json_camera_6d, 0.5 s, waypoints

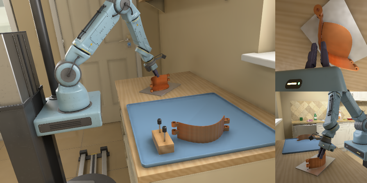R 125 -104 1283, 47 75 46, 44 25 -86, 11. Base. Camera 406, -9 -94 -33
{"arm": {"position": [0.125, -0.104, 1.283], "rotation": [0.766, -0.608, 0.208, 0.436, 0.255, -0.863], "gripper": 0.011}, "base": [0.000, 0.000, 0.000]}

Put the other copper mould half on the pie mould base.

{"arm": {"position": [0.121, -0.148, 1.267], "rotation": [0.767, -0.607, 0.208, 0.436, 0.255, -0.863], "gripper": 0.011}, "base": [0.000, 0.000, 0.000]}
